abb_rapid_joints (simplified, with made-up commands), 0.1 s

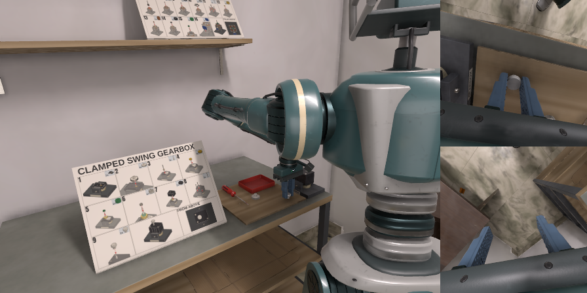R joints 118 53 -125 119 -81 72 -121, 392 -230 178, -1 0 -100, -2 100 0, 70. L joints 93 37 -125 113 -102 58 -67, 379 156 32, 1 0 -100, -56 83 -1, 20. Torso joints 481. Base. Camera -549 346 530, 95 6 -30, 5 -100 -6
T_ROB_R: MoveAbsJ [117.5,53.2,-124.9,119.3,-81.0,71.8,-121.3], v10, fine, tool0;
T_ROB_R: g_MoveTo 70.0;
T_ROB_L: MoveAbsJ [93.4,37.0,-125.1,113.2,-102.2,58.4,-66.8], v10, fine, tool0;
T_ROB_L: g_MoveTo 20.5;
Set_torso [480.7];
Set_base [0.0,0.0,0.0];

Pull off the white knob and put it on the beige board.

T_ROB_L: MoveAbsJ [92.9,36.8,-125.2,112.7,-102.5,58.1,-66.9], v20, fine, tool0;
T_ROB_L: g_MoveTo 0.0;
Set_base [-0.2,0.1,0.0];
